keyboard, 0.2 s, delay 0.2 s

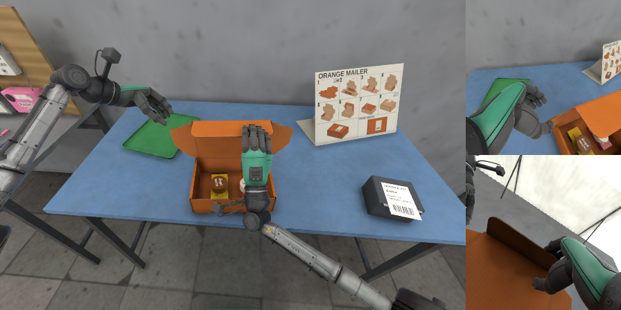R 39 361 425, -5 -3 100, 0 -100 -3, 47, tips 15 16 125, 21 78 125, 4 78 125, -13 79 122, -27 78 110. L -197 327 482, 63 77 -9, -4 -8 -100, 39, tips 15 -20 124, 21 -74 125, 4 -74 125, -12 -75 122, -27 -77 109. Base. Head 0 43. Camera 585, 0 71 70, 100 0 0

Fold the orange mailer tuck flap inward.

R> f6 s3 k5 x1 little -1 2 0
